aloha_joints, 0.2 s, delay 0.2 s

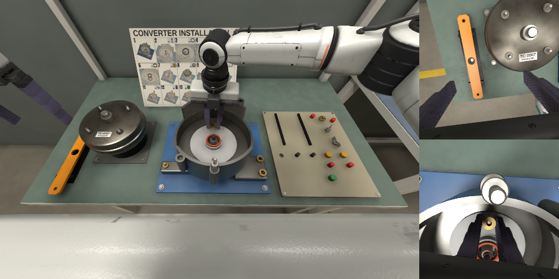R joints 92 11 -101 81 94 -80 75, 481 -14 84, 0 0 -100, -10 -100 0, 24. L joints 76 78 -58 104 92 -108 25, 399 436 213, 0 0 -100, -1 -100 0, 128. Torso joints 336. Base. Head 0 57. Camera 139 0 517, 54 0 -84, 0 -100 0
[1.327, 1.353, -1.014, 1.807, 1.598, -1.891, 0.435, 1.00, 1.607, 0.200, -1.762, 1.416, 1.638, -1.394, 1.305, 0.19, 0.336, 0.000, 0.000, 0.000, -0.002, 1.000]

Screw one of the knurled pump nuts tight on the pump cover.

[1.328, 1.352, -1.014, 1.807, 1.598, -1.893, 0.436, 1.00, 1.600, 0.205, -1.756, 1.419, 1.631, -1.395, 1.567, 0.12, 0.336, 0.000, 0.000, 0.000, 0.000, 0.999]
